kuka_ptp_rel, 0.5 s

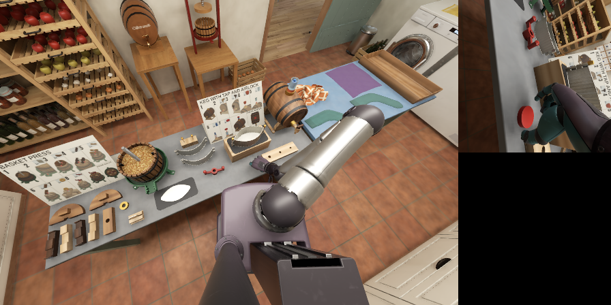R joints 49 77 13 129 -46 -45 -78, 345 -34 36, 37 -19 -91, 47 88 0, 47, tips 15 5 124, 15 89 125, 7 44 75, -10 40 66, -21 39 59. Torso joints 807. Base. Camera 4 151 912, 45 -1 -89, -2 -100 0

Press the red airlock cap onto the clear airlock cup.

PTP_REL {A1 -0.59, A2 2.26, A3 -0.40, A4 -2.87, A5 -0.43, A6 -0.04, A7 0.27}
GRIP(33.4)
SET_thumb({thumb_x -0.2, thumb_y 6.1, thumb_z 0.0})
SET_index({index_x 0.0, index_y -9.7, index_z 0.3})
